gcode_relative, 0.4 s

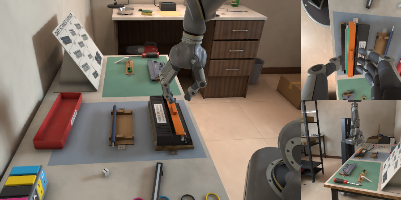R 406 -265 138, 11 6 -99, 88 46 13, 38, tips 0 -32 176, 30 29 178, 0 29 178, -30 29 178. Camera 219 455 547, 32 -80 -51, -92 -38 2

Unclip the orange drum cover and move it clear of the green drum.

G91 G1 X5.2 Y-2.3 Z-6.3 A-0.4 B0.4 C0.0 S9.4
M100 (thumb) 0.0 13.0 -4.9
M100 (index) 0.0 -7.3 -1.9
M100 (middle) 0.0 -7.3 -1.9
M100 (ring) 0.0 -7.4 -1.9
